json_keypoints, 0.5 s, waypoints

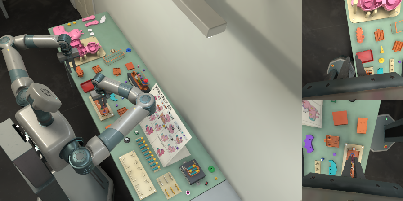R 438 112 884, 0 0 -100, -97 26 0, 11. L 437 434 966, 0 0 -100, 97 -26 0, 21. Base. Camera -102 -816 2421, 42 40 -81, 72 -69 4
{"right": {"points": [438.1, 111.9, 1003.5, 453.3, 107.9, 883.6, 423.6, 115.7, 883.5]}, "left": {"points": [436.4, 434.2, 1085.8, 456.1, 428.5, 965.8, 416.9, 439.1, 965.7]}, "base": [0.0, 0.0, 0.000]}

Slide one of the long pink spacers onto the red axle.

{"right": {"points": [438.3, 112.0, 988.9, 447.8, 109.1, 868.9, 428.4, 114.1, 868.9]}, "left": {"points": [437.0, 433.1, 1085.8, 456.3, 428.4, 965.7, 417.0, 438.6, 965.9]}}
